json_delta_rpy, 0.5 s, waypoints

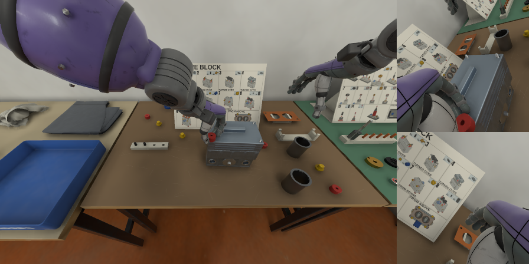R 535 -319 1043, -1 0 -100, 100 0 -1, 96, tips 15 -20 119, 21 113 120, 4 114 121, -12 115 117. L 454 -41 975, -4 -2 -100, -73 68 1, 30, tips 15 -24 124, 23 -69 126, 6 -69 125, -10 -40 66. Base. Head 0 45. Camera 182 0 1264, 71 0 -71, 0 -100 0

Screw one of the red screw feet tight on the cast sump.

{"right": {"position": {"x": 0.4, "y": 0.3, "z": 0.7}, "thumb": {"thumb_x": 0.1, "thumb_y": 0.8, "thumb_z": -0.1}, "index": {"index_x": 0.2, "index_y": 0.0, "index_z": -0.6}, "middle": {"middle_x": 0.0, "middle_y": -0.9, "middle_z": 0.1}, "ring": {"ring_x": -0.1, "ring_y": 0.0, "ring_z": 0.0}}, "left": {"position": {"x": 3.1, "y": 0.6, "z": 1.8}, "rotation": {"roll": 0.0, "pitch": -0.2, "yaw": 55.0}, "thumb": {"thumb_x": 0.0, "thumb_y": -0.3, "thumb_z": 0.0}, "index": {"index_x": 0.0, "index_y": 0.8, "index_z": -0.5}, "middle": {"middle_x": 0.0, "middle_y": -0.1, "middle_z": 0.0}, "ring": {"ring_x": 0.0, "ring_y": 0.0, "ring_z": -0.7}}, "head": {"pan": 0.0, "tilt": -0.1}}
